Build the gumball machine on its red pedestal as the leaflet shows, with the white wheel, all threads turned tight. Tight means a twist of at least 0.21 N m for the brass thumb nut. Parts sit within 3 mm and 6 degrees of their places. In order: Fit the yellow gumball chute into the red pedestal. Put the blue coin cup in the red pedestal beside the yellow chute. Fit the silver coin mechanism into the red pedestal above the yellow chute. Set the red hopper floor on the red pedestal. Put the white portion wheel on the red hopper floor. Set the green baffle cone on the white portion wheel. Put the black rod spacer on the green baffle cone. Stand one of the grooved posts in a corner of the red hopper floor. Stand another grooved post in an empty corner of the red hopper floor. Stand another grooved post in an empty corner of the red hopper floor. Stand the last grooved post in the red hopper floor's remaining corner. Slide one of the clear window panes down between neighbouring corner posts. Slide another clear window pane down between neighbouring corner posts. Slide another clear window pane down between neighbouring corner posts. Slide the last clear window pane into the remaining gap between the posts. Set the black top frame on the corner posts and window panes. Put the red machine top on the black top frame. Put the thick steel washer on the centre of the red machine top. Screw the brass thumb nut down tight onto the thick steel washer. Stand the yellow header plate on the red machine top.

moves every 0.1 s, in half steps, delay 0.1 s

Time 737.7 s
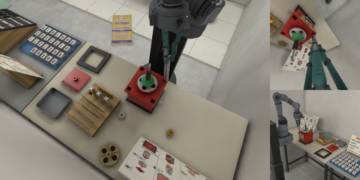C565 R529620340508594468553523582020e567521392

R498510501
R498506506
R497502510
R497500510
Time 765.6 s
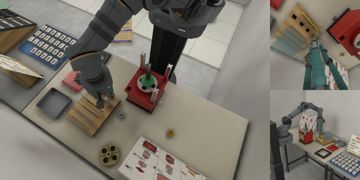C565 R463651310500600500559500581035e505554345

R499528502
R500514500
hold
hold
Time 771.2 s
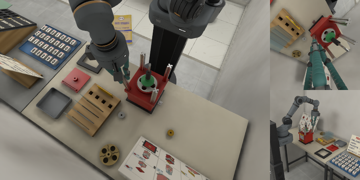C565 R485622321509600501553494585021e522532359

R515502504497500510500
R510502503498500506500
hold
hold
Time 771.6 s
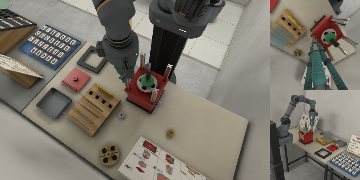C565 R487622322502600499553500585021e528530361

hold
R506504502500500500500
R510508501499500504500
R510508501
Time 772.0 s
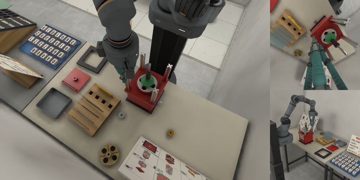C565 R488623322501600499553500585021e529530361

R506506500e510506501
R502506501
hold
hold
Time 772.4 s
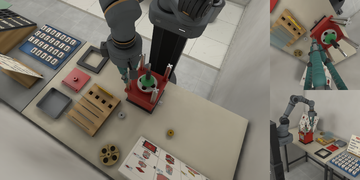C565 R489624322500600499553501585020e530531361

R502504501501500498511
hold
hold
hold
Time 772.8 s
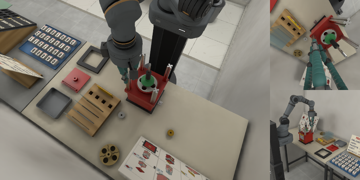C565 R489624322500600499553501585030e530531361

hold
hold
R500488500
R500466500
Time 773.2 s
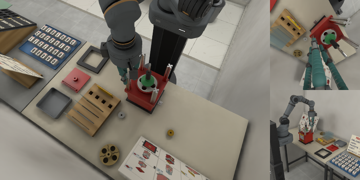C565 R489624322501600499553501585032e530531361

R490454497499500502492
R474452495
R451470488
R421498480501502498500
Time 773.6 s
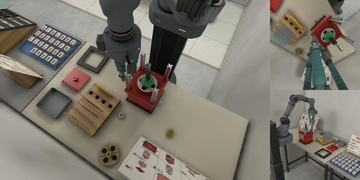C565 R485614321499600498553502585024e527530361

R403520477502504499500
R401530476500504500500
R407538478500504500500
R410544479
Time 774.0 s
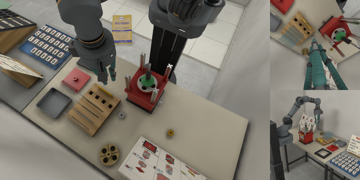C565 R465619316501600500555500583024e508540353

R413556477498502501500
R421568480498504501500
R438574484
R458578488497502503500
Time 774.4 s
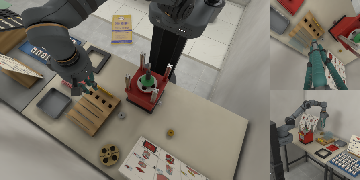C565 R447632312501600501557499582024e492552347

R475570493497502503500
R491554495
R499534498499502502500
hold
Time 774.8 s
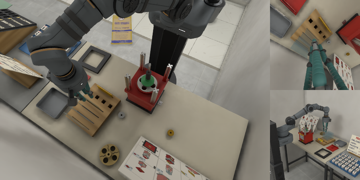C565 R442645311500600500558500581024e488559345

R500502500
hold
hold
hold
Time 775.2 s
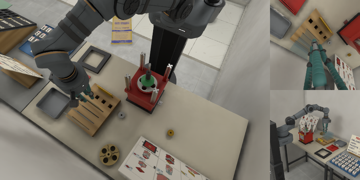C565 R442646311500600500559500581024e489559346

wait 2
R499518498500498500500
R497536495
R499542498
R500540500
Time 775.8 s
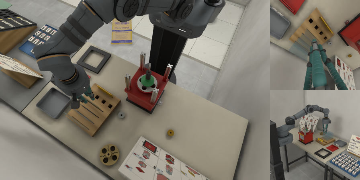C565 R442651310500600500558500582024e488562344

R501534502
R503526503
R501514502
hold
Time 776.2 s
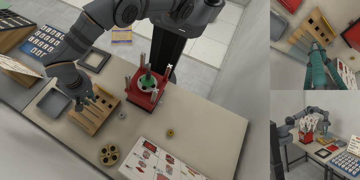C565 R443658311500600500558500581024e488565344

hold
R500500500500500500476
hold
hold
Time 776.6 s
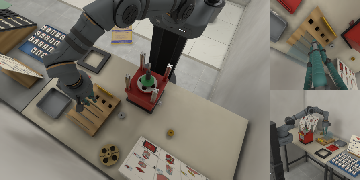C565 R443658311500600500558500581019e488565344

hold
hold
R500500500
hold
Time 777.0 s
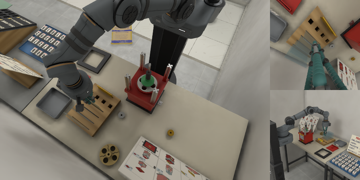C565 R443658311500600500558500581008e488565344

hold
hold
hold
R500476500
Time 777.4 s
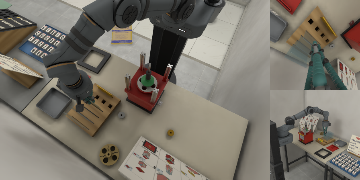C565 R443659311500600500558500581007e488565344

R501452498
R507432496
R515424490499498502500
R533416480
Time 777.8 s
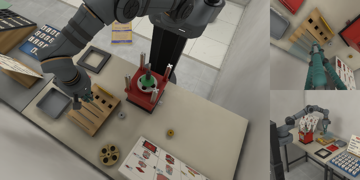C565 R444647310499600500558501582007e491557345

R547414474502498501500
R558418471502498501500
R566422473502498501500
R572426479502498501500
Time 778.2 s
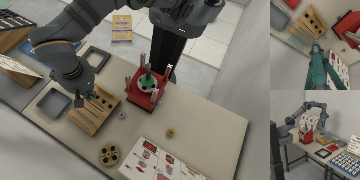C565 R454629304498600500556501583007e500548345

R575428486502498501500e556470499
R577430493502498501500
R580432498502498501500
R581434506502498501500
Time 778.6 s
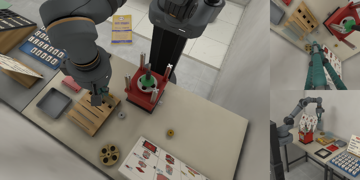C565 R471612302497600501555501583007e514540346

R583436515502498501500
R585438524502496501500
R582444532
R576452538504498499500
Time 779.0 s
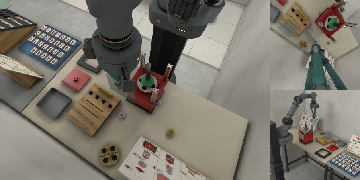C565 R489598305495600501553502585007e528531354

R567462542
R550482535502498501500
R532498528
R515504515
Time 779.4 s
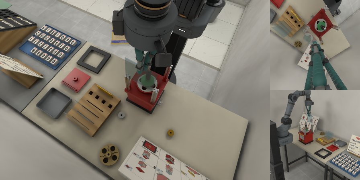C565 R503591313494600501552502585007e538526362

R503502503502500499500
hold
hold
hold
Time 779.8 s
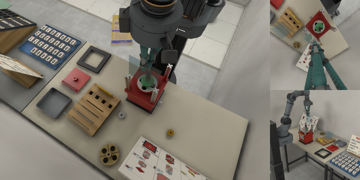C565 R504592314495600503552500585007e538526362

hold
hold
hold
hold
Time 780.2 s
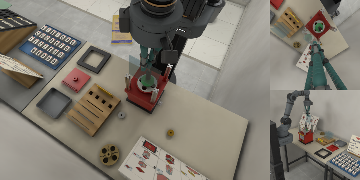C565 R504592314495600502552501586007e538526362

R499506498
R496512493
R498512493
R499508498
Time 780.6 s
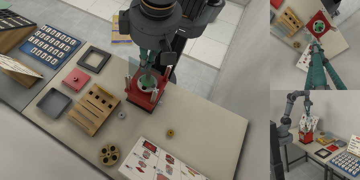C565 R503593313495600503552500586007e538526361

R499506502
R501504502
hold
R501502498
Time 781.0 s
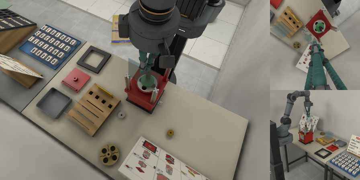C565 R503595313495600502552501585007e538526362

hold
hold
hold
R502502501
R500502500
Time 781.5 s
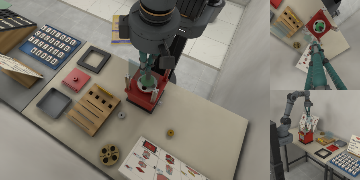C565 R503595313495600502552501586007e538526362

R498502501499500498500
R495502503495500495500
R493502504496500493500
hold
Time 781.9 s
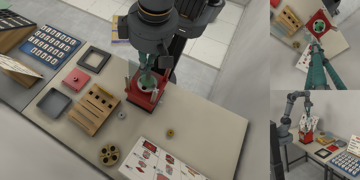C565 R503596313498600500552501586007e537526362

hold
hold
hold
R498518501498500499500
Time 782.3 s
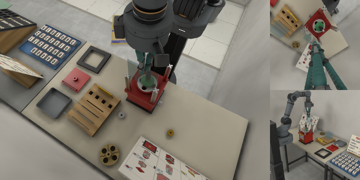C565 R503596313499600500552500586007e537526362

R497540503499500498500
R499558502
R501570498
R501578498
